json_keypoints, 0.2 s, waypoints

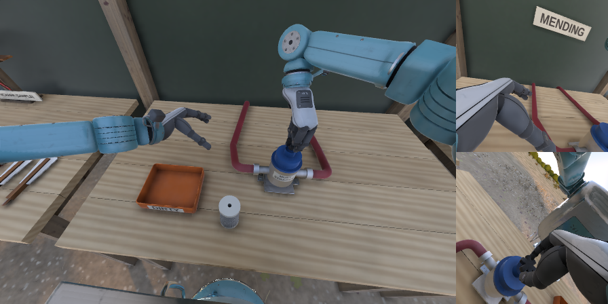R 485 -132 197, -1 0 -100, -99 -17 1, 17, tips 15 24 124, 15 68 125, 7 44 67. L 508 109 192, 16 -80 -57, -98 -20 0, 96, tips 15 12 123, 21 -106 124, 4 -106 125. Base. Camera 152 9 522, 65 7 -76, 11 -99 0
{"right": {"points": [485.8, -131.7, 316.7, 503.3, -128.5, 196.6, 466.6, -134.7, 196.8], "thumb": [14.8, 23.8, 124.2], "index": [15.0, 68.4, 125.4], "middle": [6.8, 43.7, 67.1]}, "left": {"points": [488.6, 205.6, 261.0, 451.3, 97.8, 192.1, 565.0, 120.7, 192.6], "thumb": [15.2, 11.9, 123.1], "index": [21.2, -105.6, 124.3], "middle": [4.1, -106.2, 125.3]}, "base": [0.0, 0.0, 0.000]}

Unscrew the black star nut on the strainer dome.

{"right": {"points": [485.9, -131.9, 316.9, 502.4, -128.9, 196.8, 467.6, -134.6, 197.0], "thumb": [14.8, 25.4, 124.3], "index": [15.1, 67.0, 125.5]}, "left": {"points": [488.6, 205.6, 260.9, 451.3, 97.8, 192.0, 565.0, 120.6, 192.5]}, "base": [-0.1, 0.0, 0.000]}
